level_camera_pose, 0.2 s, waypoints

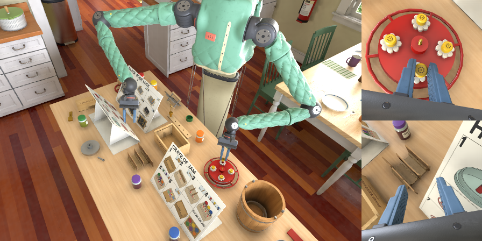R -254 1055 976, 2 74 -67, -100 0 -2, 46. L 313 1183 814, -19 76 -62, -96 1 29, 19. Base. Camera 2053, 4 73 68, 100 -5 0
R436764494502574433400500498046 L578796453481576438404501529019 B500500500

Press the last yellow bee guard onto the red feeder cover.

L579797453481576438404501529000
